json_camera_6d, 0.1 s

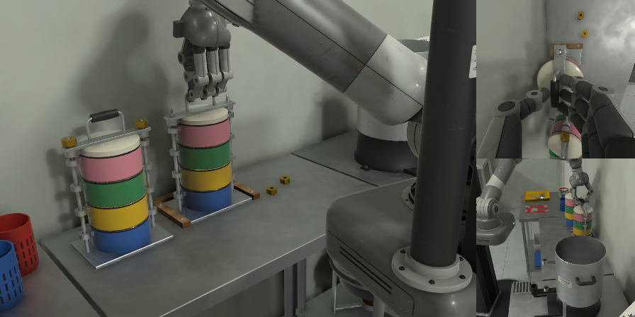R -83 -155 1125, -9 84 54, 58 48 -66, 18, tips 0 -23 175, 30 15 178, 0 18 178, -30 15 178. Camera 559, -4 -93 -38
{"arm": {"position": [-0.083, -0.155, 1.125], "rotation": [0.811, -0.254, 0.527, 0.578, 0.480, -0.660], "gripper": 0.018, "thumb": [0.000, -0.023, 0.175], "index": [0.030, 0.015, 0.178], "middle": [0.000, 0.018, 0.178], "ring": [-0.030, 0.015, 0.178]}}

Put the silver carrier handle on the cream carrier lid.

{"arm": {"position": [-0.082, -0.167, 1.118], "rotation": [0.811, -0.254, 0.527, 0.578, 0.480, -0.660], "gripper": 0.041, "thumb": [0.000, -0.035, 0.175], "index": [0.030, 0.031, 0.178], "middle": [0.000, 0.030, 0.178], "ring": [-0.030, 0.031, 0.178]}}
